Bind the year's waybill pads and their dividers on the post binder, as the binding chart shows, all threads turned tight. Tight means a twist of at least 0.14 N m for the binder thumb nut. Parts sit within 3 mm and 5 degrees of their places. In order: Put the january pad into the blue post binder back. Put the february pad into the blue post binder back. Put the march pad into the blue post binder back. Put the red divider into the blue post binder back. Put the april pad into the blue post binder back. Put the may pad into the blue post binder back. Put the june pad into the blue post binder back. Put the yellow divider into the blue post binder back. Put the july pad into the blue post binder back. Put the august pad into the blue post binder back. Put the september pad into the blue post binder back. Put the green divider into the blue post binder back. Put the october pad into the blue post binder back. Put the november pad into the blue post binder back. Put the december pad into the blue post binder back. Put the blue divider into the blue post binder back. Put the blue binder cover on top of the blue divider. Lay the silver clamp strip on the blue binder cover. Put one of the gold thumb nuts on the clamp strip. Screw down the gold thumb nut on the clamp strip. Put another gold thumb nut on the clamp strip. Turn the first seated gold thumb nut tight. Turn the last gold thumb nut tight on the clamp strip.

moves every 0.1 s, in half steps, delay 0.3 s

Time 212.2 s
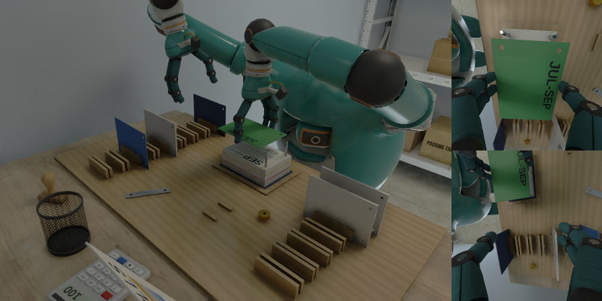C529 R485576474531595499427523435109t500437646i512563647m488564647e459546545 L525598458501600502429502429100t500561646i512444647m488444647e567544396

Rt500499500
Rt500501500
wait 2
L515506487498498500500
L528510476
R502500500500500502500 L521510481498500502500
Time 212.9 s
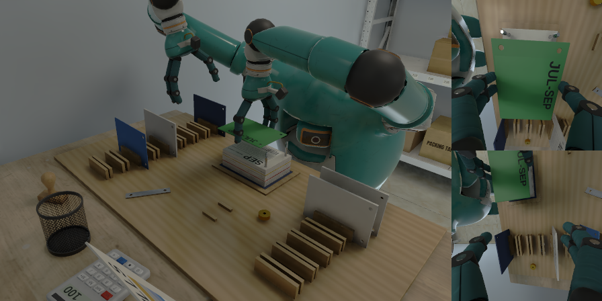C529 R485576474531595499427523435116t500433645i512566647m488566647e459546545 L525598458501600501429502429100t500561646i512444647m488444647e567544396

L506508494
L500508500
R498500500 L500508500
L500506500
L500504500
